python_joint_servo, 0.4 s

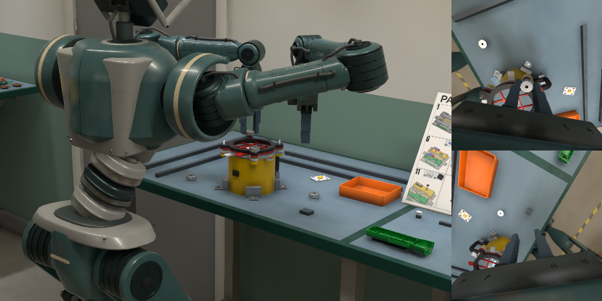R joints 122 62 -113 123 -75 87 112, 367 -252 193, 0 0 -100, -82 -58 0, 32. L joints 94 12 -91 82 94 -90 -52, 477 0 145, 0 1 -100, 85 -53 -1, 25. Torso joints 356. Base. Camera -1089 -1207 659, 74 61 -28, 64 -77 1
right.servo_j([2.133, 1.089, -1.971, 2.150, -1.303, 1.519, 1.959])
right.gripper.move(0.032)
left.servo_j([1.641, 0.208, -1.597, 1.436, 1.637, -1.579, -0.904])
left.gripper.move(0.025)
torso.move(0.356)
base.move(0.000, 0.000, 0.000)

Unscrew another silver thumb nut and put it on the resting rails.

right.servo_j([2.132, 1.090, -1.972, 2.151, -1.304, 1.518, 1.958])
left.servo_j([1.648, 0.210, -1.605, 1.443, 1.640, -1.566, 0.091])
left.gripper.move(0.022)
